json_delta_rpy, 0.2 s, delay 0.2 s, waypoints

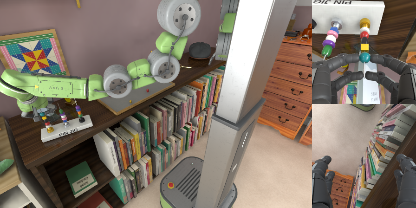R 252 -524 86, 0 -1 -100, 91 41 0, 126, tips 18 -74 147, 18 74 147, -18 74 147, -18 -74 147. L 489 613 126, 59 -16 -79, 26 97 0, 15, tips 18 16 131, 18 -14 131, -18 -8 129, -18 10 129. Base. Camera -304 664 549, 61 -57 -55, -69 -72 -3

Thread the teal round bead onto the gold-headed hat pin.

{"right": {"position": {"x": -0.1, "y": 0.1, "z": 0.0}, "rotation": {"roll": 0.1, "pitch": 0.0, "yaw": 0.0}}, "left": {"position": {"x": -0.3, "y": -0.2, "z": -0.6}, "rotation": {"roll": 0.2, "pitch": -0.1, "yaw": 0.1}, "grip": 0.16, "thumb": {"thumb_x": 0.0, "thumb_y": 3.4, "thumb_z": -0.6}, "index": {"index_x": 0.0, "index_y": -2.9, "index_z": -0.6}, "middle": {"middle_x": 0.0, "middle_y": -3.6, "middle_z": 0.0}, "ring": {"ring_x": 0.0, "ring_y": 3.6, "ring_z": 0.0}}}
